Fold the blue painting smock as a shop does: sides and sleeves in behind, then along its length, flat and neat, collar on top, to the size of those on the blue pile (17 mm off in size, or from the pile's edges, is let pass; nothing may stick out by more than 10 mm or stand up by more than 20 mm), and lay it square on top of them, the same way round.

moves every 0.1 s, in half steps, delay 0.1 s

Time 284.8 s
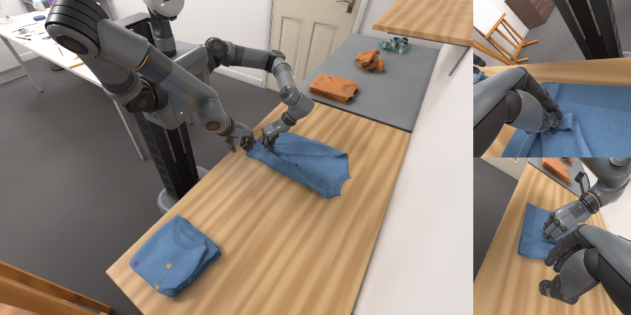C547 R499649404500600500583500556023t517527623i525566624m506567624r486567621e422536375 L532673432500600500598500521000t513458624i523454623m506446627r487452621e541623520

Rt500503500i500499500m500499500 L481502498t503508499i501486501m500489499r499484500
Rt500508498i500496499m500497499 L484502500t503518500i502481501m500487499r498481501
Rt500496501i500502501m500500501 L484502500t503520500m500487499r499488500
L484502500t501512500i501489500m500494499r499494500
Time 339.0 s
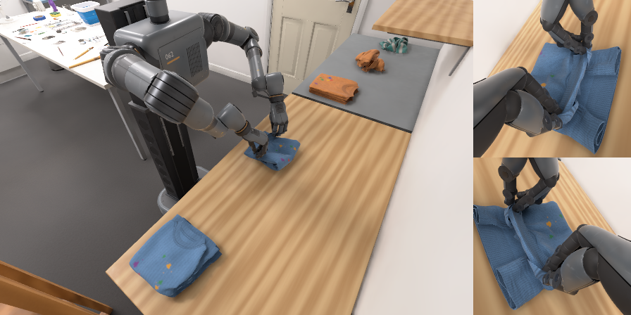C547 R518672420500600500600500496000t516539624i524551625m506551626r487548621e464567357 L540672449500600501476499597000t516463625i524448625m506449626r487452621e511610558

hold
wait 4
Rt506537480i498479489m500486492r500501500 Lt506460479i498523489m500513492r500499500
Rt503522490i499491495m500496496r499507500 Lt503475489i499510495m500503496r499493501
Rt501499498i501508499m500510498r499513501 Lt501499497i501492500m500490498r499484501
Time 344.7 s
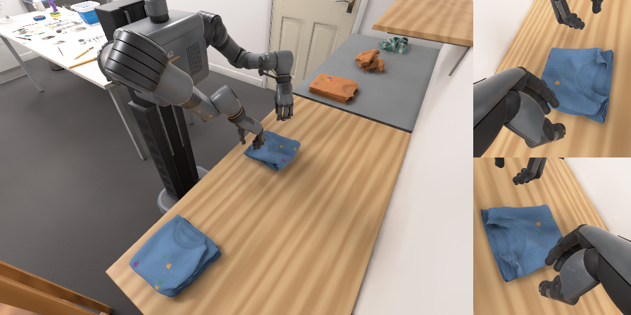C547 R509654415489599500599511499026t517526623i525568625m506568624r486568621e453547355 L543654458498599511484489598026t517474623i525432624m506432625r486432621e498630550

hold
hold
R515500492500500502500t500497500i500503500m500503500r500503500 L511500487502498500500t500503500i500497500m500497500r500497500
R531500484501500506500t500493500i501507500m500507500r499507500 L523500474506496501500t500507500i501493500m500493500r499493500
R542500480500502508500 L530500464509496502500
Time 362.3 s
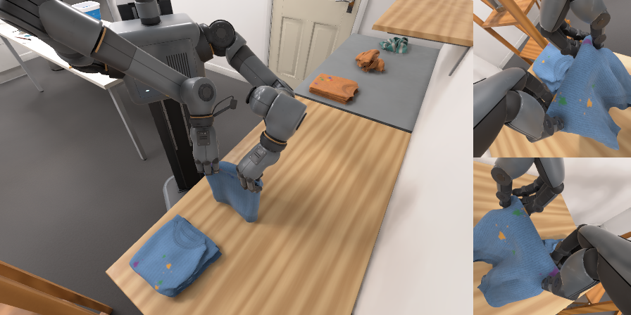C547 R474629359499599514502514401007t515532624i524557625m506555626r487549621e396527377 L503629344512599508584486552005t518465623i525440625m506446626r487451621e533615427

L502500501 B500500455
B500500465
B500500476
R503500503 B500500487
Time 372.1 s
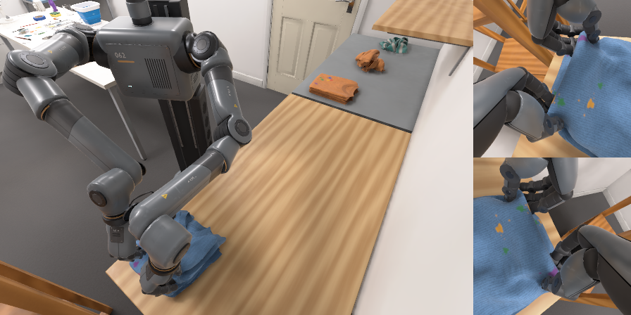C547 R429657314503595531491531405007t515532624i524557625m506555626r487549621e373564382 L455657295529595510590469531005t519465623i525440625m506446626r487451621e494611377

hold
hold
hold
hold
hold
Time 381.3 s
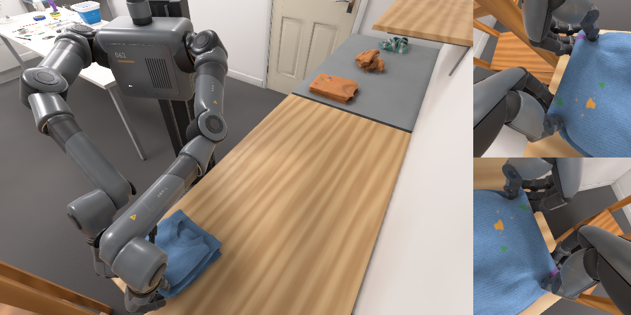C547 R422661306504593538492538408008t516532624i524558625m506555626r487549621e375575382 L448661287535593512588463530005t519465623i525440625m506446626r487451621e477602371

R495504497 L497504497
hold
hold
hold
hold
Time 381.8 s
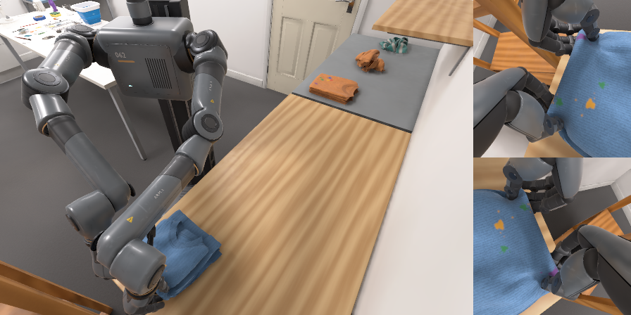C547 R422662306504593537492538408008t516532624i524558625m506555626r487549621e375576382 L448662286535593512588463530005t519465623i525440625m506446626r487451621e475601370

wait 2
Rr500499500
Rt502514496i499493498m500495497r500503500 Lt500488496i499507497m500503497r500496500
Rt502502498i500504499m500507498r499511501 L500500498t499501499i500497499m500492499r499485501
Rt501490500i501514500m500515499r498521500 Lt498513500i501487500m500482500r498477500
Rt501486500i501515500m500519499r498524501 Lt498516501i501486500m500487499
Rt500486500i501513500m500515499r499515499 Lt499516500i501488500m500486499r499491499
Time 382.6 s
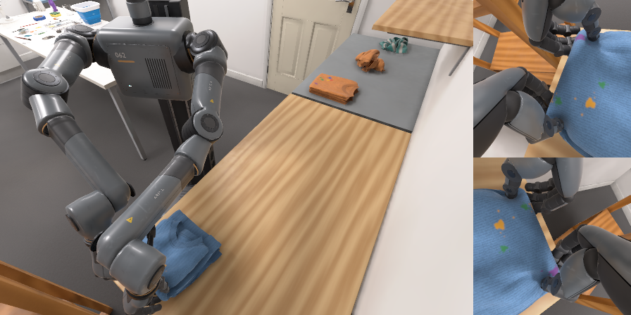C547 R422662306504593538492538408022t517528624i525567625m506566625r486564622e375576382 L448662286535593512588463530022t517472623i525432625m506434626r486434622e474600370

Rt500489499i501506499m500507499r499507499 Lt500508500i500495500m500493499r499494499
Ri500501499m500501499 Lt500502500i500499500
Rt500499500i500499500m500499500 Li500501500r500497500
R500500498t500503500i500501500
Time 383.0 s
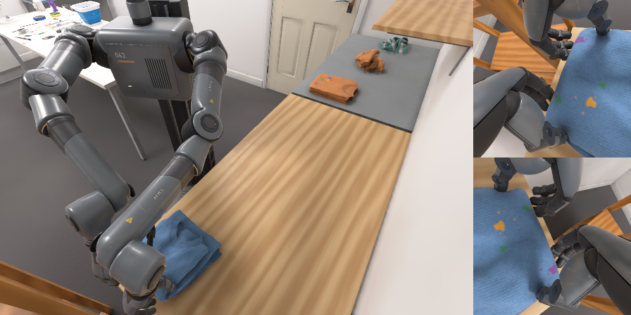C547 R422662306504593537492538408044t517515623i526575624m506576624r485575621e375576382 L448662286535593512588463530041t517482624i526424625m506425624r485425621e474600370

Rt500509500i500499500r500496500 L498500499t500499500
R500498500t501513499i500495500m500498500
R500498498t501516498i499492499m500496499 L498498499
R498498499m500496499r500497500
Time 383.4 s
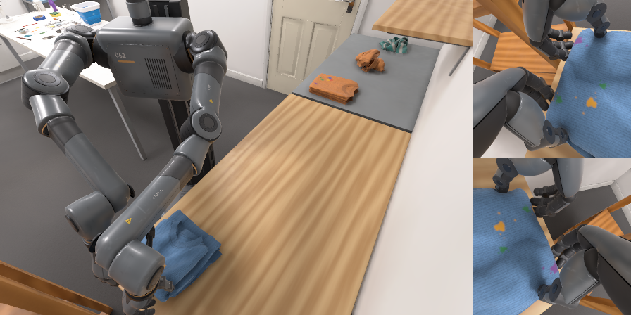C547 R421662305504593537492538408032t517525623i526572624m506574624r485571621e375576382 L447662286535593512588463530040t517482624i526425625m506425624r485425621e473600370

R498500499t500505499m500496499r500496500 L500498498
Rt500499500i500499500m500498500r500496500
R500500498t500497501r500497500 L498498499
R500498498t500497501i500500501m500500501r500498500 L498498499
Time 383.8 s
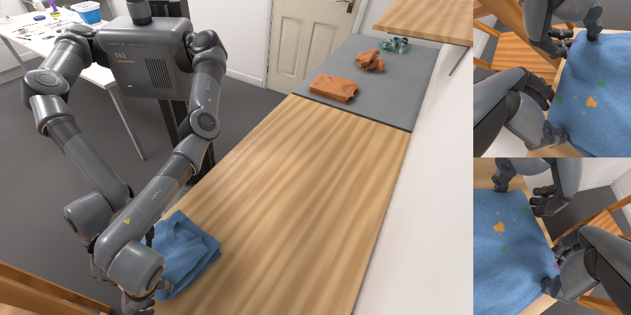C547 R421662305504593537492538408022t517531622i526568624m506570623r486568621e375577382 L447661285535593512588463530040t517481624i526425625m506425624r485425621e473599370

R498498499t500497501i500501501 L498498499
R498498499r500498500
Rm500499500 L498498499
Ri500499500
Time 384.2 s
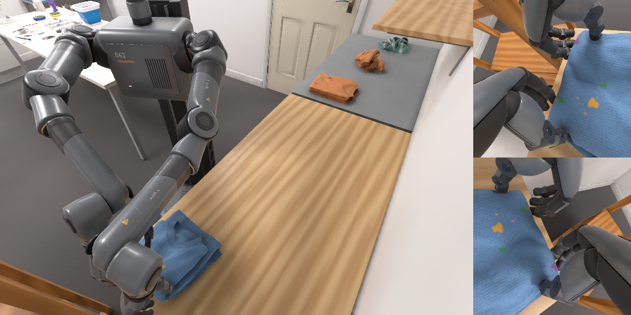C547 R421661304504593537492538408026t517527623i526570625m506570624r486565621e375577382 L447661285535593512588463530040t517481624i526425625m506425624r485425621e472598369

R500500498
hold
L500500500
hold
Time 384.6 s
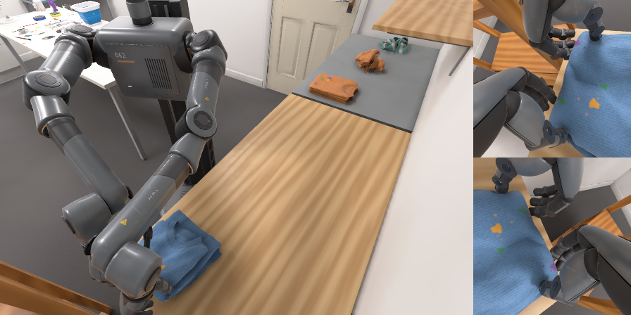C547 R421661304504593537492538408026t517526623i526569625m506569624r486564621e375577382 L447661285535593512588463530040t517481624i526425625m506425624r485425621e471598369

hold
R495492497 L497492495
R492484494498500500500 L494484491500500502500
R492476494496500501500 L494476493499500502500
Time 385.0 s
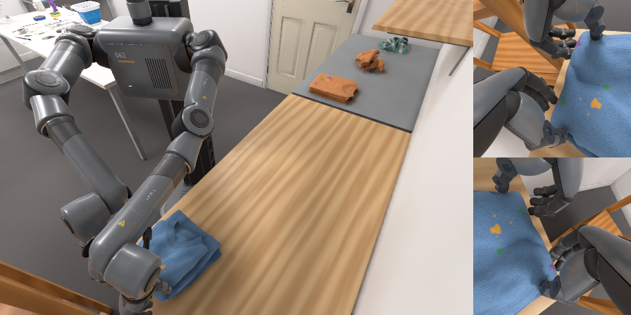C547 R420660304504593537492537408026t517526623i526569625m506569624r486564621e375577382 L446660284535593512588463530040t517481624i526425625m506425624r485425621e469596369

R495472495496500501500e495474497 L495474497499500502500
R500466498494500501500 L501468498499500504500
R502464501494500501500t499496500i500502500m500502500r499507500 L502464501498500507500
R503464505494500501500t499492500i501506500m500506500r499508500 L505464505498500507500
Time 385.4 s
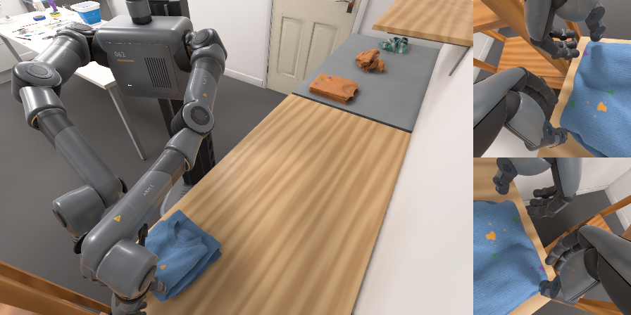C547 R419654303503594534491534406026t517526623i525569625m506569624r486564621e373571382 L445654283532594511589466530040t517481624i526425625m506425624r485425621e469593368

R504462507492500500500r499509500 L508462506498500507500
R507464511492500500500 L509464510498498509500
R510466514492502500500m500501500 L510468514498498509500
R512470518492502502500e498460507 L514470515498498509500
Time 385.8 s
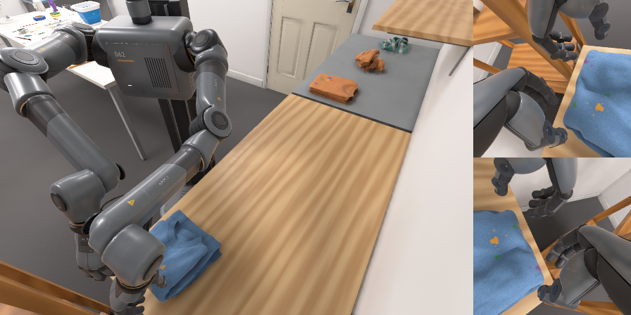C547 R421646304503596528491528404039t516519623i526575625m506575624r485574621e369563382 L447646285527596509591472531040t517481624i526425625m506425624r485425621e480598370

R512474518492502502500e500462508 L516474517498498509500
R512480516492502500500e498470507 L514480515498498509500
R509484512494500499500 L509484512498498507500
R504490507496500501500 L504492507
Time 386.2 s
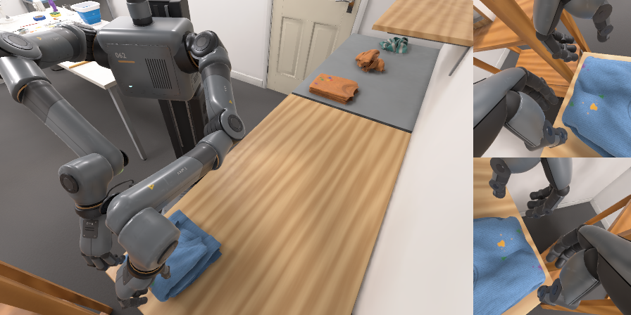C547 R424640308503598521490521403040t516519623i526575625m506575624r485575621e368553384 L450640288520598507592479534040t517481624i526425625m506425624r485425621e490604373

hold
hold
R500502498
hold
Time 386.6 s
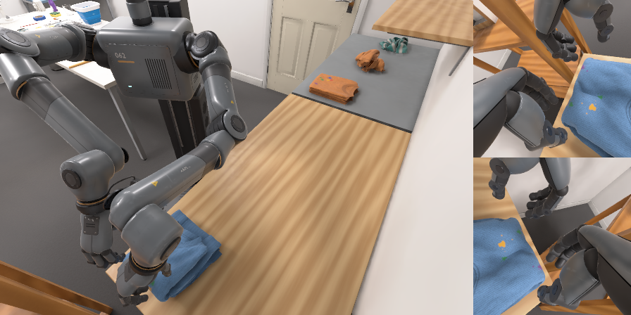C547 R424640308502598520489521403040t516519623i526575625m506575624r485575621e368553385 L450640289520598507592479534040t517481624i526425625m506425624r485425621e491604373

R503500503t501497500i500503500m500503500r500503500 L500500502t500503500i500497500m500497500r500497500
R507500511500502500500t501491500i501509500m500508500r499509500 L506500509500498502500t500508500i501492500m500492500r499492500
R511500518498504500500t500486500i501513500m500513500r499514500 L514500515500496502500t500514500i501487500m500487500r499487500
R515500521498506500500t500483500i502516500m500516500r499517500 L517502521499494502500t500517500i502484500m500484500r499484500
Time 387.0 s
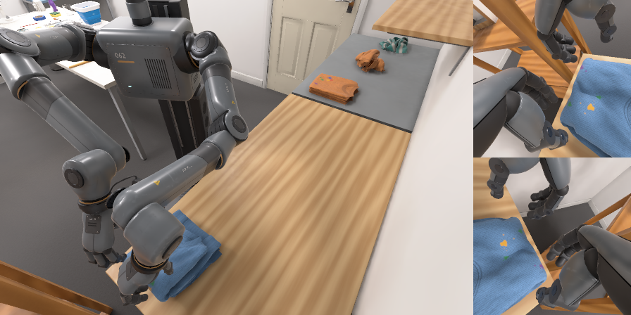C547 R425640309502598520488520403051t517513623i527581625m506580624r484581621e368553385 L451640290519598507592480534050t517486624i527420625m506420624r484420621e492605374

R518502524498508500500t500482500i501515500m500518500r498517500 L518504522499494502500t500518500i501485500m500482500r499485500
R518506524498508500500t500483499i501513500m500518500r498517500 L518504522499492502500t500517498i501487500m500482500r499486500
R516508523498508500500t500488498i501509499m500513500r499510500 L518506522499492502500t500512498i501491500m500487500r499487500
R514510523498508500500i501508499r499507500 L515510519500492502500t500507498i501492498r499491500
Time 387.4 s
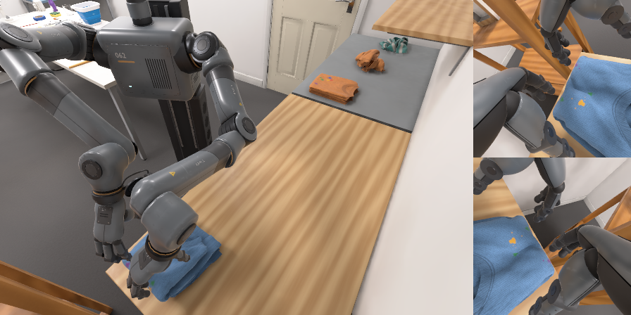C547 R429641315503598518482519403096t517490623i529601625m506605625r482604621e370550385 L455641295517598507590482540096t517510623i529398625m506395625r482398621e500612380

R513510520496508501500e515488505 L514512517500490502500
R510510516496508501500 L512512514499490502500
R507512513498508500500 L509514510499492502500
R504516507498506500500 L503516505500494502500
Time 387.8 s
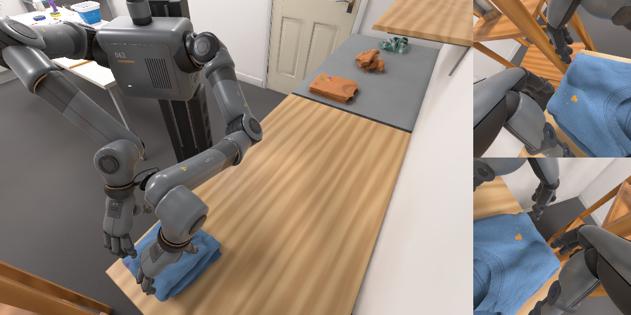C547 R431643319504599516477516404096t517488622i529606623m506607625r482607621e372549386 L458643298515599507587484546096t517513622i529398625m506393625r482393621e503615383

R502518501 L500518502
R500520502500502500500 L500520500
R500522502 L500520500
R500522500 L500520502
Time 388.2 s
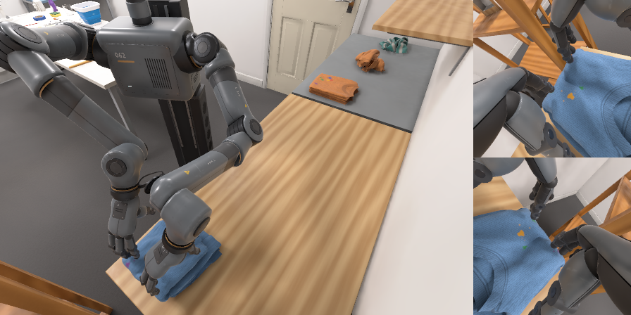C547 R432648319504599515474516405096t517487621i529606623m506607625r482607621e374551385 L458648298514599508586484548096t517513622i529398625m506393625r482393621e504617385

R500518500 L500520502
R500516502 L500516502
R500514502 L500514502
R500514502 L500514502
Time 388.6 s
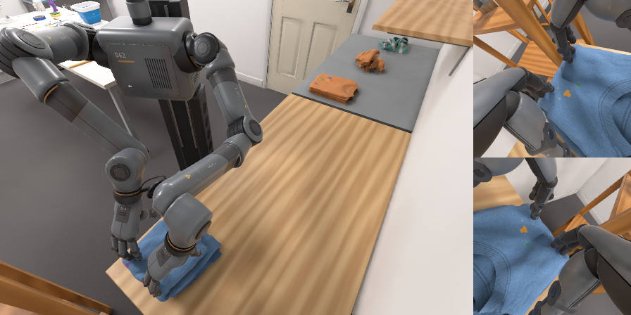C547 R432652319504599515474516405096t517487621i529606623m506607625r482607621e375553385 L458652299514599508586484548096t517513622i529398625m506393625r482393621e503618386

R500514502 L500516502
R500514502 L500514500
R500514500 L500512500
R500508500
